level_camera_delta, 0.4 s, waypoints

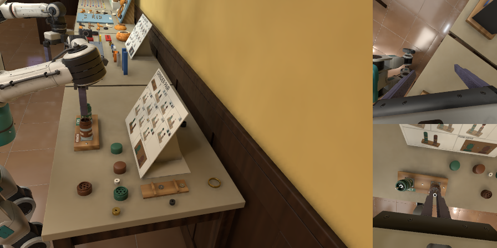R -340 544 942, 0 100 0, 29 0 -96, 11. L -550 510 1302, 0 100 0, 52 0 86, 128. Base. Camera 693, 6 51 86, 99 -11 0

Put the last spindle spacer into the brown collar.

R500510499500500500497 L499500500 B500500500
